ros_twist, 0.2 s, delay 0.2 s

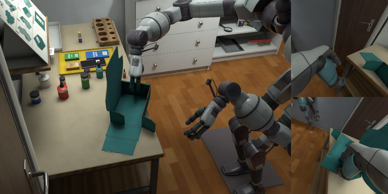R 740 -165 860, 0 0 -100, 41 91 0, 3, tips 22 46 152, 30 69 154, 5 70 153. L 571 161 846, 62 -24 -75, -37 -93 0, 50, tips 21 -22 153, 29 -93 155, 6 -93 155. Base. Camera 1041 1092 1913, -20 -73 -66, -97 25 2

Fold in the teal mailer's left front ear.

right_twist: {linear: {x: 0.004, y: 0.023, z: 0.000}, angular: {x: 0.00, y: 0.02, z: 0.43}}
right_gripper: {position: 0.000}
right_thumb: {thumb_x: 0.000, thumb_y: 0.000, thumb_z: 0.000}
right_index: {index_x: 0.000, index_y: 0.000, index_z: 0.000}
right_middle: {middle_x: 0.000, middle_y: 0.000, middle_z: 0.000}
left_twist: {linear: {x: 0.000, y: 0.000, z: 0.000}, angular: {x: 0.00, y: 0.00, z: 0.00}}
left_gripper: {position: 0.050}
left_thumb: {thumb_x: 0.000, thumb_y: 0.000, thumb_z: 0.000}
left_index: {index_x: 0.000, index_y: 0.000, index_z: 0.000}
left_middle: {middle_x: 0.000, middle_y: 0.000, middle_z: 0.000}
cmd_vel: {linear: {x: 0.000, y: 0.000}, angular: {z: 0.00}}
